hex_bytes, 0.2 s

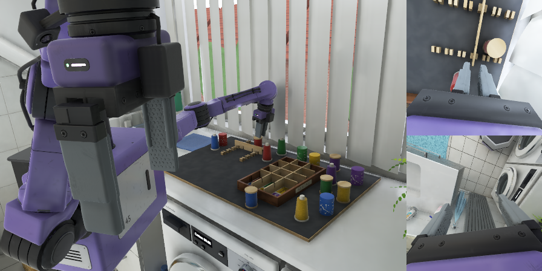R -66 128 255, 0 100 0, 32 0 95, 94. L 224 509 1419, -14 98 16, 75 0 67, 20. Base. Camera 622, -2 33 94, 100 7 0

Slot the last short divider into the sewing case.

8008008008008008000008408019498057FE7E5C9A800800800
